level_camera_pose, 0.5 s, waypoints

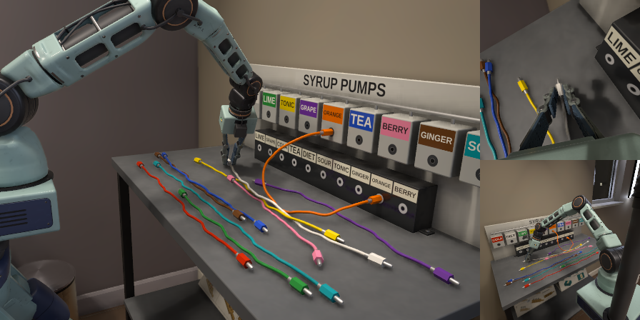R -25 337 1231, -15 87 47, 97 3 25, 15. Base. Camera 1221, 1 27 96, 100 -2 0
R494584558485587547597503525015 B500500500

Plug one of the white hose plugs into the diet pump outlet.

R493555560513587548596501470000
